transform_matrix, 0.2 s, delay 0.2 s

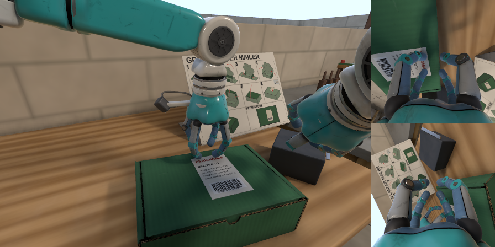R 464 -158 931, 76 -12 -64, -34 77 -54, 25, tips 0 -19 123, 19 0 123, 0 19 123, -19 0 123. L 506 13 860, 5 1 -100, 47 88 4, 39, tips 0 27 123, 26 0 124, 0 -26 123, -26 0 123. Base. Head 7 25. Camera 168 12 1075, 90 12 -42, 13 -99 0
right matrix: -0.559 -0.341 0.756 0.464 -0.626 0.771 -0.115 -0.158 -0.544 -0.538 -0.644 0.931; gripper: 0.025; thumb: 0.000 -0.019 0.123; index: 0.019 0.000 0.123; middle: 0.000 0.019 0.123; ring: -0.019 0.000 0.123
left matrix: -0.881 0.470 0.052 0.506 0.471 0.882 0.014 0.013 -0.039 0.037 -0.999 0.860; gripper: 0.039; thumb: 0.000 0.027 0.123; index: 0.026 0.000 0.124; middle: 0.000 -0.026 0.123; ring: -0.026 0.000 0.123
base: 0.000 0.000 0.000
head: 0.128 0.437

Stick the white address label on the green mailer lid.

right thumb: 0.000 -0.020 0.123; index: 0.020 0.000 0.124; ring: -0.018 0.000 0.123
left matrix: -0.927 0.372 -0.048 0.476 0.373 0.928 -0.016 -0.009 0.039 -0.033 -0.999 0.851; gripper: 0.040; index: 0.026 0.000 0.123; middle: 0.000 -0.027 0.123; ring: -0.027 0.000 0.123
head: 0.128 0.439
